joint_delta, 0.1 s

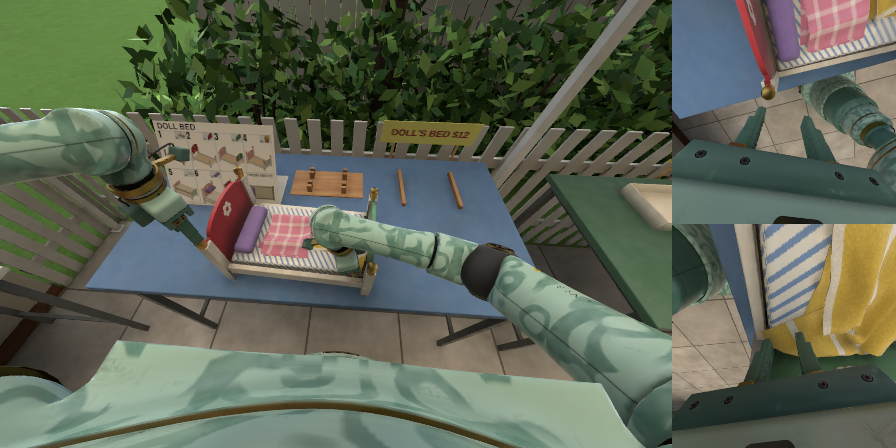R joints 52 5 -82 85 89 -134 24, 381 -25 917, 9 -30 -95, 98 20 3, 32. L joints 111 76 -116 128 118 -97 53, 336 332 1100, -1 0 -100, -48 -88 1, 50. Torso joints 456. Base. Head 4 54. Camera 105 6 1484, 58 4 -81, 8 -100 0

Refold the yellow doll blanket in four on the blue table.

R488496501481464528471500 L499499500497500501498500 B500500500
